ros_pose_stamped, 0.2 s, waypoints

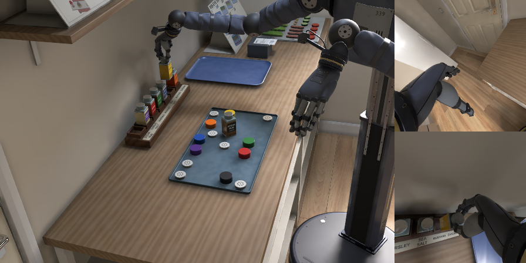R 274 -842 1077, 0 1 -100, -9 -100 -1, 28, tips 15 26 124, 24 69 125, 6 69 125, -10 43 56, -22 42 51. L 565 83 1265, 0 0 -100, -100 0 0, 96, tips 15 12 123, 21 -106 124, 4 -106 125, -13 -107 122, -28 -104 102. Base. Camera 1422 618 1882, -56 -63 -54, -71 70 -7
right_pose: {position: {x: 0.2744, y: -0.8424, z: 1.0769}, orientation: {x: -0.999, y: 0.047, z: 0.000, w: 0.005}}
right_gripper: {position: 0.0276}
right_thumb: {thumb_x: 0.0154, thumb_y: 0.0264, thumb_z: 0.1240}
right_index: {index_x: 0.0241, index_y: 0.0687, index_z: 0.1252}
right_middle: {middle_x: 0.0062, middle_y: 0.0691, middle_z: 0.1251}
right_ring: {ring_x: -0.0098, ring_y: 0.0432, ring_z: 0.0558}
right_little: {little_x: -0.0219, little_y: 0.0415, little_z: 0.0508}
left_pose: {position: {x: 0.5653, y: 0.0834, z: 1.2651}, orientation: {x: 0.707, y: -0.707, z: 0.000, w: 0.000}}
left_gripper: {position: 0.0960}
left_thumb: {thumb_x: 0.0151, thumb_y: 0.0120, thumb_z: 0.1231}
left_index: {index_x: 0.0211, index_y: -0.1057, index_z: 0.1242}
left_middle: {middle_x: 0.0040, middle_y: -0.1062, middle_z: 0.1253}
left_ring: {ring_x: -0.0125, ring_y: -0.1069, ring_z: 0.1215}
left_little: {little_x: -0.0281, little_y: -0.1044, little_z: 0.1022}
base: {forward: 0.0000, left: 0.0000, turn_left: 0.000}

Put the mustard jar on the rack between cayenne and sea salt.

right_pose: {position: {x: 0.2750, y: -0.8500, z: 1.0279}, orientation: {x: -0.998, y: 0.063, z: 0.000, w: -0.001}}
right_gripper: {position: 0.0134}
right_thumb: {thumb_x: 0.0165, thumb_y: 0.0425, thumb_z: 0.1199}
right_index: {index_x: 0.0232, index_y: 0.0618, index_z: 0.1237}
right_middle: {middle_x: 0.0060, middle_y: 0.0618, middle_z: 0.1226}
right_ring: {ring_x: -0.0099, ring_y: 0.0426, ring_z: 0.0559}
right_little: {little_x: -0.0212, little_y: 0.0407, little_z: 0.0516}
left_pose: {position: {x: 0.5651, y: 0.0852, z: 1.2655}, orientation: {x: 0.708, y: -0.707, z: 0.000, w: 0.001}}
